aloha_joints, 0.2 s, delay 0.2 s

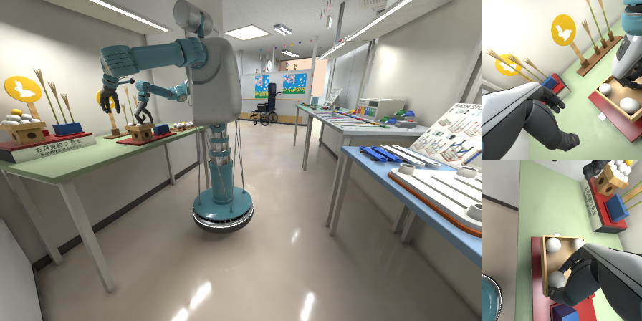R joints 59 7 -64 85 41 -94 39, 456 9 854, -37 -17 -91, 83 37 -41, 19, tips 15 24 124, 15 70 125, 7 44 63. L joints 78 51 -76 109 55 -63 41, 535 187 952, 0 -1 -100, -94 35 0, 56, tips 15 -11 124, 21 -82 125, 4 -82 125. Torso joints 307. Base. Camera -155 1148 1036, 1 -93 -37, -100 -1 -1
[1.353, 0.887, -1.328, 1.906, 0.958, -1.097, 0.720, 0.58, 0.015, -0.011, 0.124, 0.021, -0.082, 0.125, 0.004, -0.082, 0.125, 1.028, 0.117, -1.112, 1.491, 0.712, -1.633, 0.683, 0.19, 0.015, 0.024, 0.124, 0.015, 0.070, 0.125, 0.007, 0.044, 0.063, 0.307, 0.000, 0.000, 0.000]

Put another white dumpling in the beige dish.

[1.353, 0.887, -1.328, 1.906, 0.958, -1.097, 0.720, 0.59, 0.015, -0.010, 0.124, 0.021, -0.082, 0.125, 0.005, -0.082, 0.125, 1.035, 0.115, -1.107, 1.493, 0.717, -1.641, 0.682, 0.23, 0.016, 0.021, 0.124, 0.015, 0.072, 0.125, 0.007, 0.044, 0.063, 0.307, 0.000, 0.000, 0.000]
